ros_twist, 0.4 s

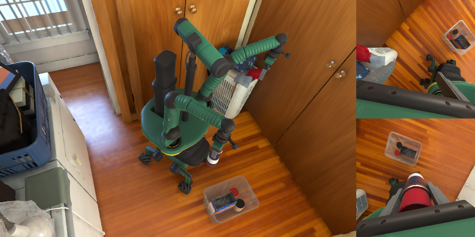R 367 -192 931, 0 0 -100, 0 -100 0, 63. L 339 450 1025, 0 0 -100, 0 -100 0, 110. Base. Camera 483 -815 2078, -30 48 -82, 81 58 5

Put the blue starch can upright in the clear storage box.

right_twist: {linear: {x: 0.001, y: -0.001, z: -0.037}, angular: {x: 0.00, y: 0.00, z: 0.00}}
right_gripper: {position: 0.053}
left_twist: {linear: {x: 0.000, y: 0.001, z: -0.037}, angular: {x: 0.00, y: 0.00, z: 0.00}}
left_gripper: {position: 0.110}
cmd_vel: {linear: {x: 0.000, y: 0.000}, angular: {z: 0.000}}
